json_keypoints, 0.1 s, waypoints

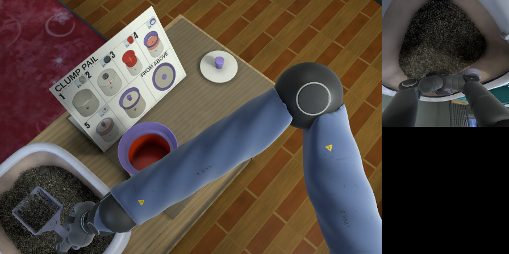R 771 146 145, 39 42 -82, -70 72 4, 0, tips 0 -4 166, 15 -26 117, -15 31 178. Base. Camera 444 -26 1173, 30 -26 -92, -65 -76 0
{"arm": {"points": [724.2, 95.0, 242.9, 778.2, 138.6, 144.5, 764.3, 153.0, 145.3], "thumb": [0.0, -4.3, 166.1], "index": [15.2, -26.1, 117.3], "middle": [-15.2, 31.3, 178.0]}, "base": [0.0, 0.0, 0.000]}

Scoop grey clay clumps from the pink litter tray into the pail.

{"arm": {"points": [719.6, 106.0, 242.5, 781.1, 152.5, 150.0, 767.1, 166.9, 150.1], "thumb": [0.0, 2.8, 162.0], "index": [15.2, -22.1, 124.3], "middle": [-15.2, 14.2, 172.9]}, "base": [0.0, 0.6, 0.005]}
